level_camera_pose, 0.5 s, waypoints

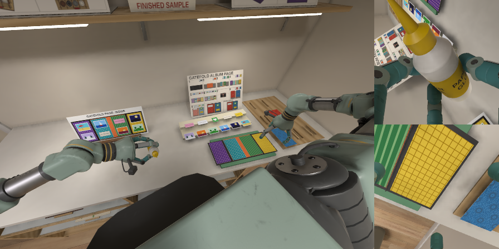R 502 594 438, 0 100 0, 98 0 22, 124, tips 0 -70 147, 60 35 146, -60 35 146. L -143 454 276, 68 55 47, -11 72 -69, 34, tips 0 35 147, 18 -9 145, -15 -12 144. Base. Head -29 49. Camera 685, 0 75 66, 100 0 0
R625649360500600500598500522124t500500500i500500500m500500500 L464613319568555547489572431034t500500500i500500500m500500500 B500500500 E500500

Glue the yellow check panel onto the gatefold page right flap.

L489624319585545526518521404019t500475491i497510497m505518493
